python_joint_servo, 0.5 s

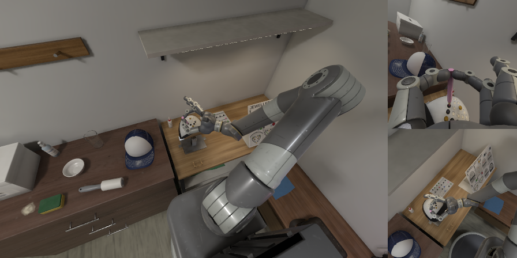R joints 75 50 37 133 -80 -71 90, 528 -24 1097, 67 74 -5, 68 -58 45, 3, tips 0 -17 158, 30 94 176, 0 9 161, -30 95 177. Torso joints 848. Camera 9 129 1709, 56 -23 -80, -38 -93 0
arm.servo_j([1.309, 0.877, 0.646, 2.321, -1.401, -1.240, 1.576])
arm.gripper.move(0.003)
arm.move_thumb(0.000, -0.017, 0.158)
arm.move_index(0.030, 0.094, 0.176)
arm.move_middle(0.000, 0.009, 0.161)
arm.move_ring(-0.030, 0.095, 0.177)
torso.move(0.848)

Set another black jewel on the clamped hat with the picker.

arm.servo_j([1.339, 0.800, 0.684, 2.349, -1.351, -1.213, 1.624])
arm.gripper.move(0.000)
arm.move_thumb(0.000, -0.010, 0.155)
arm.move_middle(0.000, -0.005, 0.152)
